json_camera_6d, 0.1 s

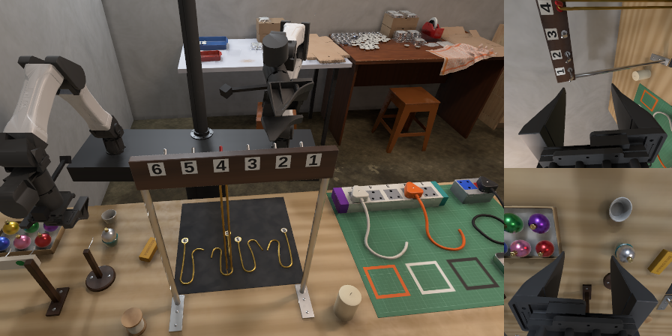R -493 129 845, -1 77 64, 100 -1 2, 75. L 47 -92 662, 19 81 -55, -10 58 81, 74. Camera 734, 1 -78 -63
{"right": {"position": [-0.493, 0.129, 0.845], "rotation": [-0.015, -0.640, 0.768, 1.000, -0.005, 0.015], "gripper": 0.075}, "left": {"position": [0.047, -0.092, 0.662], "rotation": [-0.978, 0.099, -0.185, -0.095, 0.577, 0.811], "gripper": 0.074}}

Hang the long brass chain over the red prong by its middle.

{"done": true}
